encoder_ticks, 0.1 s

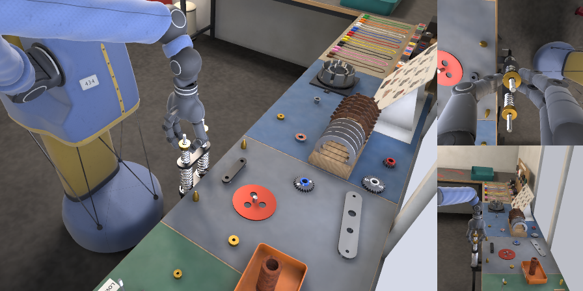R joints 140 28 -121 116 -68 37 -6, 641 -111 131, -2 -3 -100, -100 2 2, 25, tips 0 -23 177, 15 25 179, -15 24 178. Torso joints 459. Base. Camera 1088 -664 782, -38 63 -68, 84 54 3
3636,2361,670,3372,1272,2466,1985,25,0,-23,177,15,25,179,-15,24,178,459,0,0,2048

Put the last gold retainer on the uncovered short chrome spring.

3636,2362,670,3372,1272,2466,1984,11,0,-17,175,15,18,177,-15,19,177,459,0,0,2048
